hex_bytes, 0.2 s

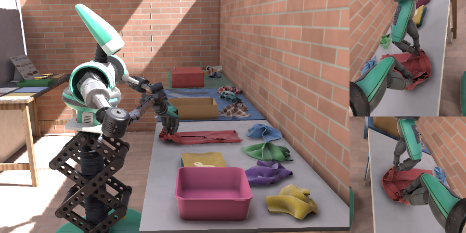R -42 537 1661, 3 100 3, 64 -4 77, 0, tips 16 40 125, 22 52 126, 2 48 125, -13 47 121, -28 49 110. L -46 540 1762, 2 100 -2, -67 3 75, 0, tips 14 -38 125, 22 -49 125, 8 -47 125, -12 -47 122, -28 -49 109. Base. Camera 600, -1 27 96, 100 2 0

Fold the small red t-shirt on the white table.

78F870744820814800FFF8018037F48008008008008008008008008008008008007867927367E67FB7FFFFF800800800800800800800800800800800800800800800800800800
